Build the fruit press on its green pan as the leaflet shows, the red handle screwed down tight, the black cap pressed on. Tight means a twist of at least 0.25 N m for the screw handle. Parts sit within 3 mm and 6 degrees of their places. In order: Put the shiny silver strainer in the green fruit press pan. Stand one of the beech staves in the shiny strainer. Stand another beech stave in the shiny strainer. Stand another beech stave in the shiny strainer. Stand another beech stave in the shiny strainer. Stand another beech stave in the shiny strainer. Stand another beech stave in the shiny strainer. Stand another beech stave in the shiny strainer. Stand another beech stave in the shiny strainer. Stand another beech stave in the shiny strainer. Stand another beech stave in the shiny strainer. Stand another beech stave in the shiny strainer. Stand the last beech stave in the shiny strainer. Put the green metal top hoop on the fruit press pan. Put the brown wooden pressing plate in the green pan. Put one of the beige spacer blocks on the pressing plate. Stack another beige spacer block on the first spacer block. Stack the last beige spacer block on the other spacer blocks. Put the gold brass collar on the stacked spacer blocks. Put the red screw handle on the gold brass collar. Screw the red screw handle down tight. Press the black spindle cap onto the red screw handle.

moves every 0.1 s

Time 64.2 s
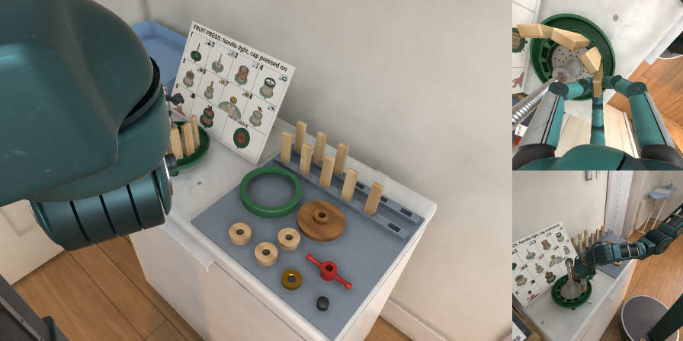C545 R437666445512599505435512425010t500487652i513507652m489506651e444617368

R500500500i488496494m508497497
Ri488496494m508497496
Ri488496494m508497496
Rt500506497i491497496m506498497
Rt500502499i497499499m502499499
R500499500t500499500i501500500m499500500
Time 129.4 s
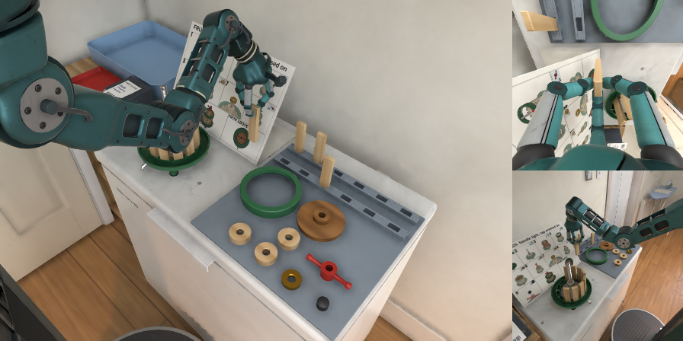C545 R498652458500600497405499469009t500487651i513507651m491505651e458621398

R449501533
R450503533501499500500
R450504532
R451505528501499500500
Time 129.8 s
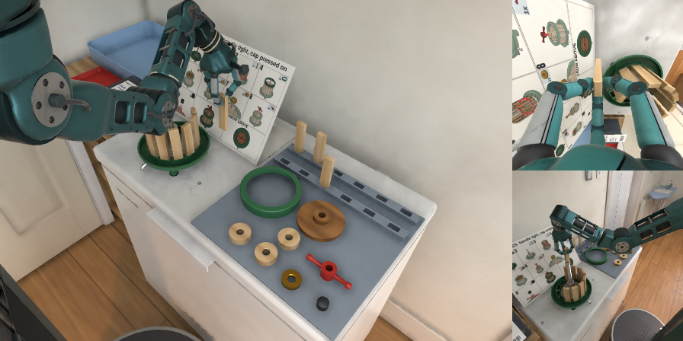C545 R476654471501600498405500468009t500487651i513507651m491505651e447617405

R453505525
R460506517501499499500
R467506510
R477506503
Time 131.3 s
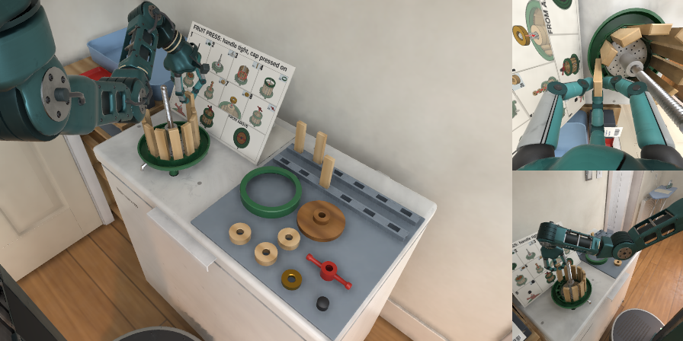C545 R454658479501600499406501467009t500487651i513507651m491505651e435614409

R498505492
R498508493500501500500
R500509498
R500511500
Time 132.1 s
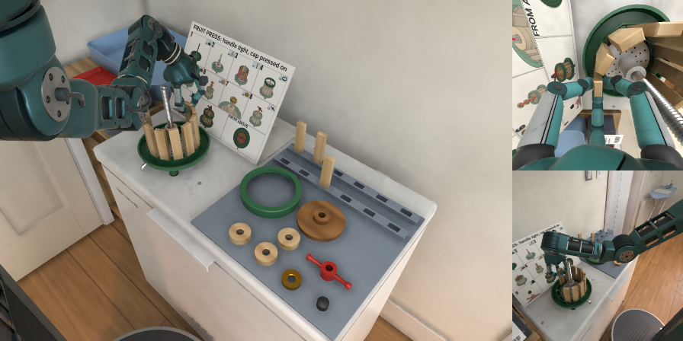C545 R452666477501600499405501468009t500487651i513507651m491505651e434617406

R499503500
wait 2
R500500500t500504499i495497498m503499499
R500499500t500501500i499500500m501500500
Rt500499500i501500500m499500500
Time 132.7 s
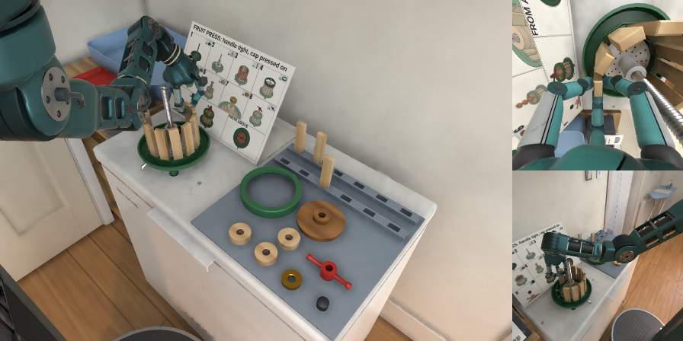C545 R452666477501600499405501468010t500486652i513508652m490506651e434617406

R500497500t500498500i501501500m499501500
R500489500t500498499i502501499m498501499
R500480500t500501499i499499499m501500499
R502478500500501500500t500496500i504502500m495503500
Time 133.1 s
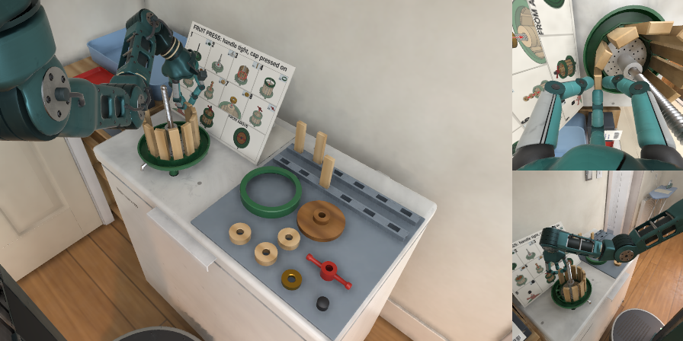C545 R452660477501600499405501468013t500484651i514508651m489506650e434616407

R504482499500503501500t500495501i504503501m493504502
R510485496501507501500t500494501m493504502
R517488493503511502500m495503501
R527493488505517503500
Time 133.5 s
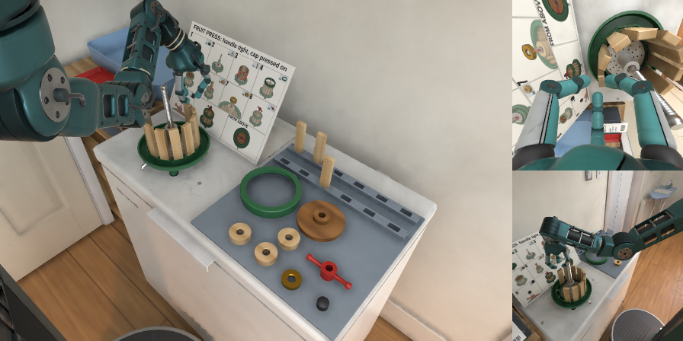C545 R457654475499600503402500480026t500478652i518511652m482510652e436616407

R536499483506523504500
R545507477507529505500
R551514473508533506500
R553519471508534506500
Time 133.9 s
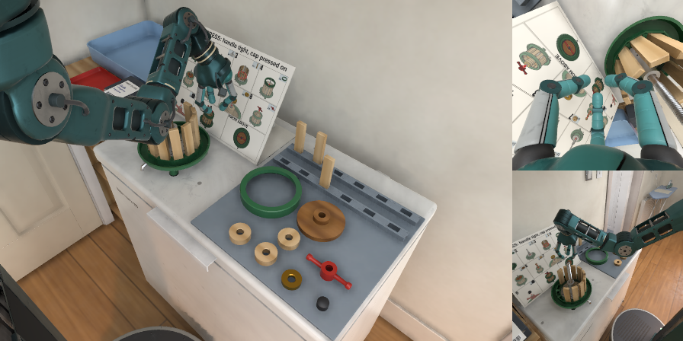C545 R477658466495599515403492523027t500478652i519511652m481511652e447621402

R552521471509534505500
R552522471509535505500
R551523472508536505500
R552522474508537505500
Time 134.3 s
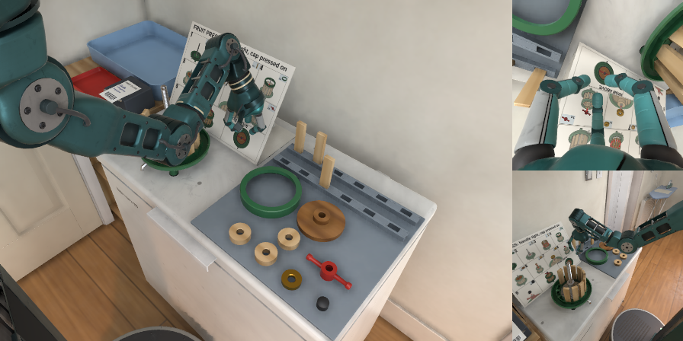C545 R499667454499595530428479566027t500478652i519511652m481511652e458626393

R551522477508538506500
R548518484507539506500
R544513490505540506500
R538508494504540507500
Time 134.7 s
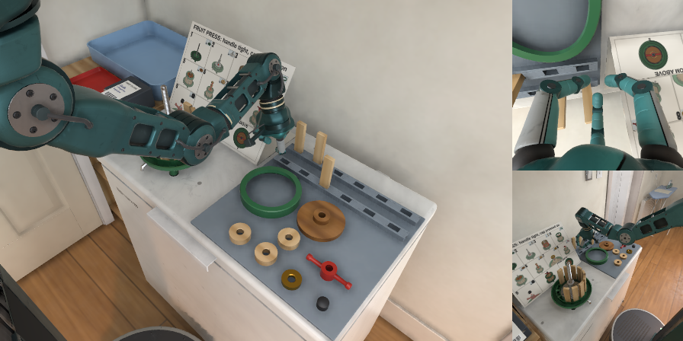C545 R519675448510593536478467592027t500478652i519511652m481511652e470623390

R532504496504540507500
R527499496503541507500
R523495495503541507500
R520491493503541507500
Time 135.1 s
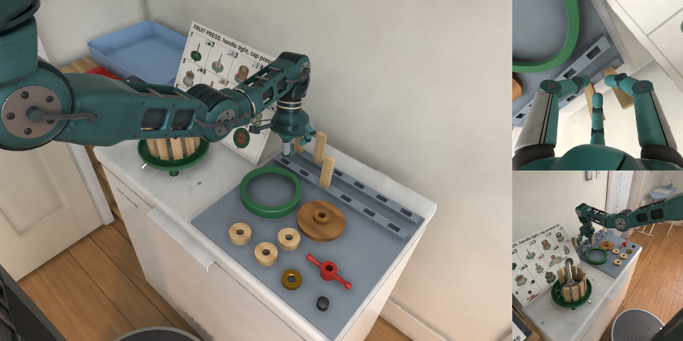C545 R531674447520593531537463585027t500478652i519511652m481511652e481610394

R518489492503540507500
R516487491502540507500
R515486490502540507500
R514484489502540507500
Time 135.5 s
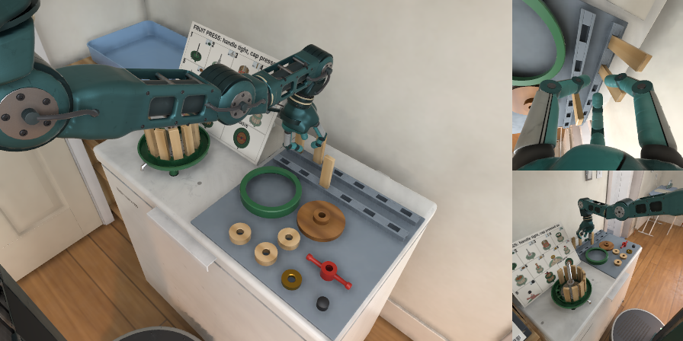C545 R537669443526594520581467548027t500478652i519511652m481511652e489600394

R513483488503540507500
R514483487503541507500
R514484485503541507500
R514485484503540506500
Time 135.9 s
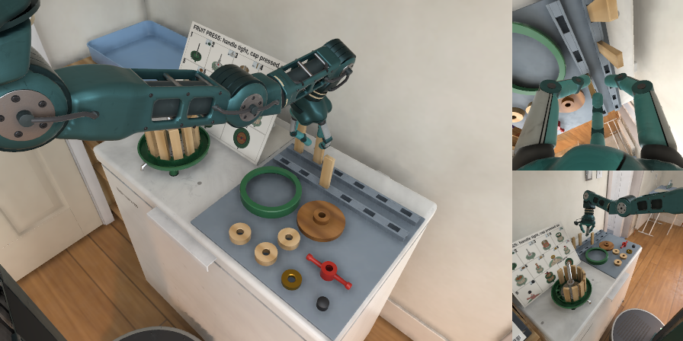C545 R543661437525596508597475492027t500478652i519511652m481511652e494598390

R514489482502540507500
R514493482503540507500
R512497483503537506500
R507505486502527504500
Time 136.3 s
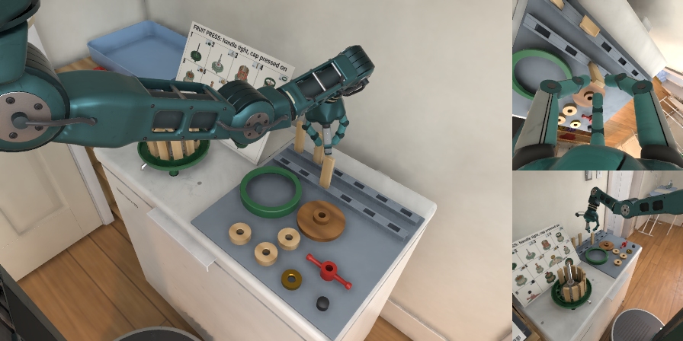C545 R548659429518598500580485441027t500478652i519511652m481511652e497601383

R503510492501516502500
R501510496501507500500
R501505498500503500500
R500502499500501500500
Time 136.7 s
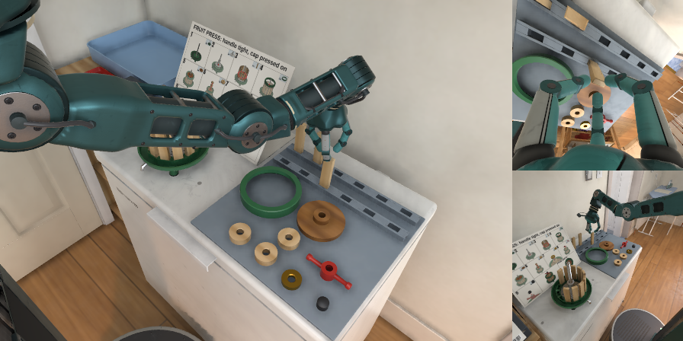C545 R549662427517599498573486433027t500478652i519511652m481511652e497605380

hold
hold
hold
R500510500
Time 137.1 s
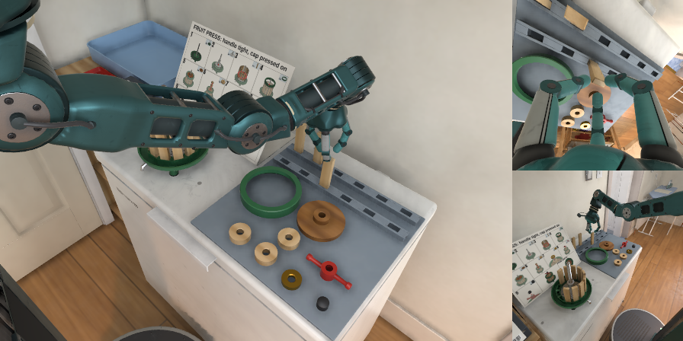C545 R549663427517599499573486433027t500478652i519511652m481511652e497605380

R500519501
R500522501
R501518501
R501511500
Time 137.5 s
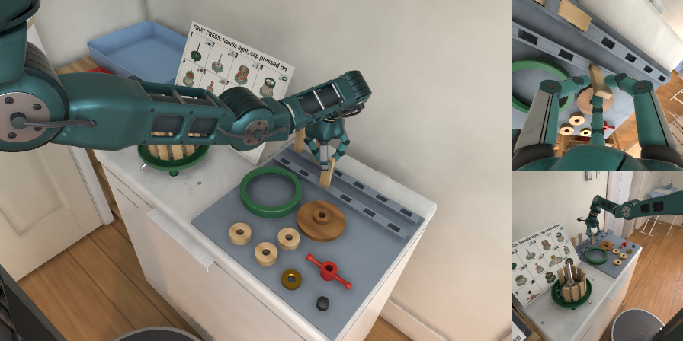C545 R549671428517599498573486433027t500478652i519511652m481511652e497603381

hold
R500500500
Rt500503500i498499500m502499500
Rt500508500i493496500m506496500
Rt500507500i495497500m505497500
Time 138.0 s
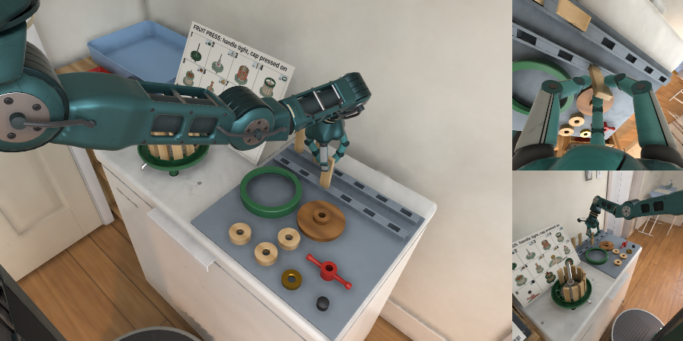C545 R549672428517599498573486433022t500481652i517510652m483510652e498603381

Rt500504498i495497498m505497498
Rt500502500i499499500m501499500
Rt500504501
Rt500502500i497498499m503498499
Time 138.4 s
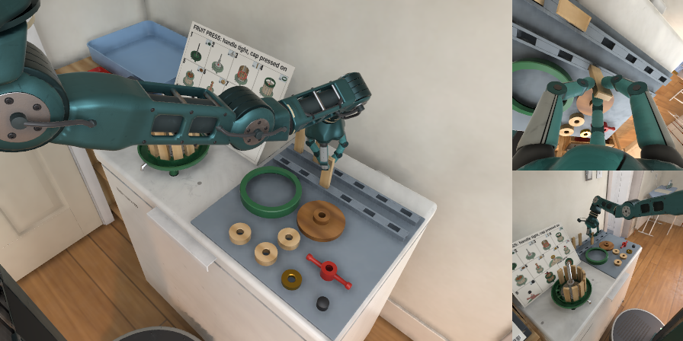C545 R549672428517599498573486433014t500486652i514508652m486508652e498603381

Rt500504497i493496496m507496496
Rt500506495i490494494m510494494
Rt500505497i491495495m509495495
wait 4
R500500501
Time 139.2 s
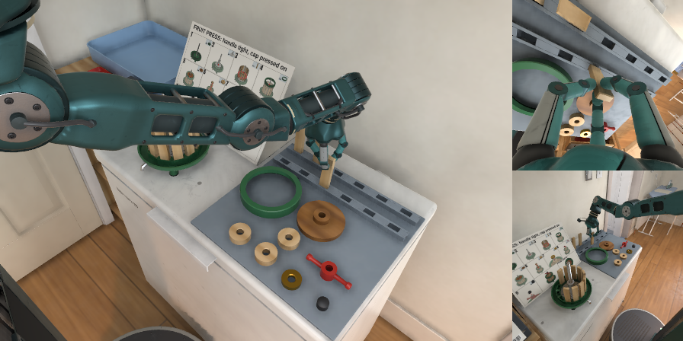C545 R549672428517599498573486433010t500489651i512507651m488507651e498603381

hold
hold
hold
R500489500
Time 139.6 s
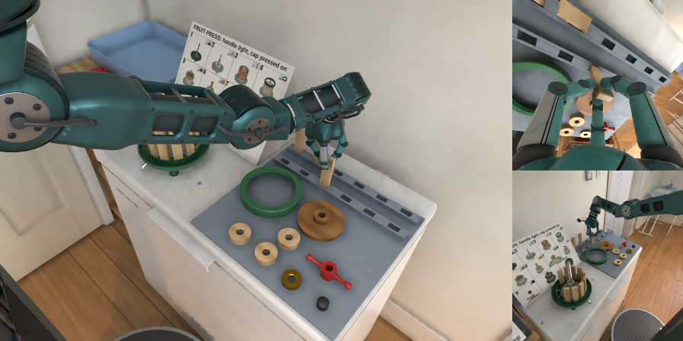C545 R549671428517599498573486433010t500489651i512507651m488507651e498603381

R500479500m508495496
R499477502m508495496
R496480504i492495496m508495496
R488481511498499501500i492495496m508495496
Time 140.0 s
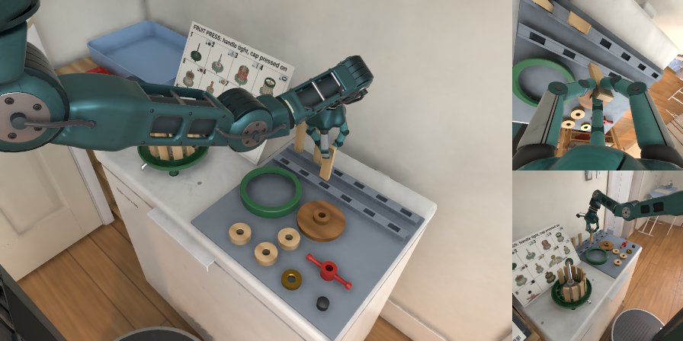C545 R548662429517599499573486433010t500489651i512507651m488507651e497604381

R478482517497498502500i492494496m508495496
R466484525497497503500m508494496
R456488530497497504500t500503498i492494495
R449490533496496504500i492494495m508494495
